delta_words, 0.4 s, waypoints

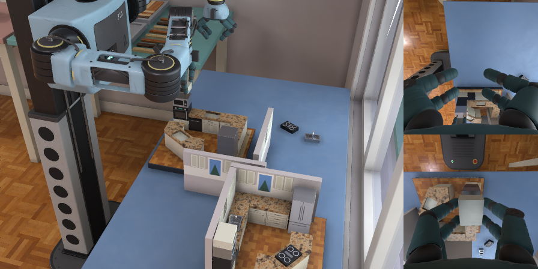R -64 716 1252, -1 100 -1, 27 1 96, 33, tips 19 -24 130, 19 26 131, -19 25 131, -19 -25 131. L 46 668 1492, 0 100 0, 96 0 -28, 37, tips 19 27 111, 19 -27 111, -19 -27 111, -19 27 111. Base. Camera 894, 0 59 81, 100 0 0

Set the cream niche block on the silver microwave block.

R left 1 down 7 away 2 tipaway 1 close 15t500519493i500470487m500469487r500530487 L near 1 tipaway 0 close 1t500500500i500501500m500500500r500500500 B500500500
